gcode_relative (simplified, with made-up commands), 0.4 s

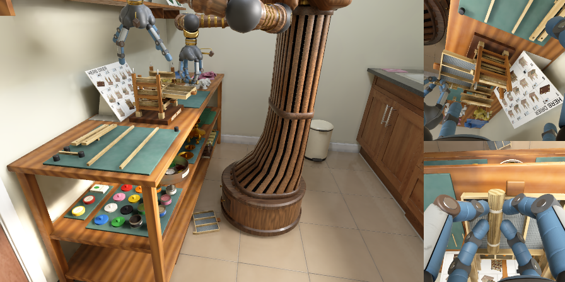R 491 113 1008, 4 -2 -100, 85 52 2, 26, tips 0 -22 178, 26 2 178, 2 23 177, -22 -2 177. L 674 405 1181, 5 -25 -97, 56 81 -18, 180, tips 0 100 179, 146 0 157, 0 -99 179, -145 0 158. Base. Camera 426 1475 1302, -3 -90 -44, -100 4 0

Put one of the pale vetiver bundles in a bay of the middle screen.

T1 G91 G1 X27.3 Y82.2 Z-4.7 A0.0 B0.0 C0.0 S10.9
T2 G91 G1 X0.0 Y0.0 Z0.0 A0.0 B0.0 C0.0 S179.8
